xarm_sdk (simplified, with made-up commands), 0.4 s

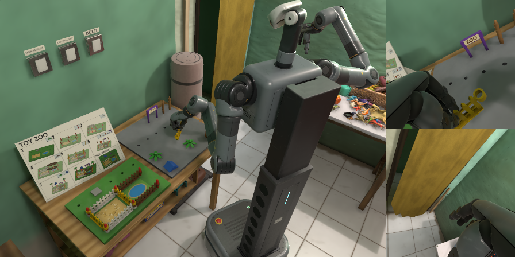R 359 -451 485, 0 -1 -100, 92 -39 0, 96, tips 17 -13 122, 29 106 123, 6 107 125, -18 107 121. L 404 276 137, 0 -1 -100, -70 -72 1, 0, tips 17 -39 123, 24 -54 125, 6 -53 124, -13 -42 57. Base. Camera -659 782 1107, 67 -38 -64, -47 -88 3
right.set_servo_cartesian([359.5, -451.2, 485.2, 179.9, 0.4, 67.2])
right.set_gripper_position(850)
right.move_thumb(16.9, -12.7, 121.9)
right.move_index(29.1, 106.0, 123.5)
right.move_middle(5.6, 107.0, 124.6)
right.move_ring(-18.0, 106.8, 121.1)
left.set_servo_cartesian([404.0, 276.4, 137.0, 179.5, -0.4, -44.2])
left.set_gripper_position(0)
left.move_thumb(16.6, -38.7, 122.7)
left.move_index(24.1, -54.3, 124.6)
left.move_middle(5.6, -53.0, 124.3)
left.move_ring(-13.5, -42.1, 57.0)
base.move(0.0, 0.0, 0.0)

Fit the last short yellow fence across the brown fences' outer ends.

right.set_servo_cartesian([359.5, -451.3, 485.0, 179.9, 0.4, 67.2])
right.move_thumb(16.8, -12.7, 121.9)
left.set_servo_cartesian([356.9, 340.7, 136.9, 179.3, -0.1, -27.9])
left.move_thumb(19.6, -61.5, 112.4)
left.move_index(23.2, -41.5, 119.2)
left.move_middle(5.6, -41.6, 118.2)
left.move_ring(-13.2, -41.3, 57.5)
base.move(0.0, 0.1, 0.0)
